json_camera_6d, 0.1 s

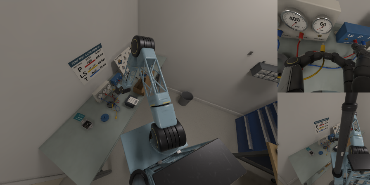R -290 -29 1148, -56 2 83, 50 -79 36, 0, tips 0 -16 159, 30 95 175, 0 7 161, -30 95 176. Base. Camera 986, 0 -60 -80
{"arm": {"position": [-0.290, -0.029, 1.148], "rotation": [-0.653, -0.619, -0.436, 0.504, -0.785, 0.359], "gripper": 0.000, "thumb": [0.000, -0.016, 0.159], "index": [0.030, 0.095, 0.175], "middle": [0.000, 0.007, 0.161], "ring": [-0.030, 0.095, 0.176]}, "base": [0.000, 0.000, 0.000]}

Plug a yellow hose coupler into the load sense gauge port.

{"arm": {"position": [-0.309, -0.020, 1.173], "rotation": [-0.685, -0.553, -0.475, 0.442, -0.833, 0.333], "gripper": 0.000, "thumb": [0.000, -0.003, 0.151], "index": [0.030, 0.096, 0.175], "middle": [0.000, -0.012, 0.148], "ring": [-0.030, 0.096, 0.175]}, "base": [0.000, 0.000, 0.000]}
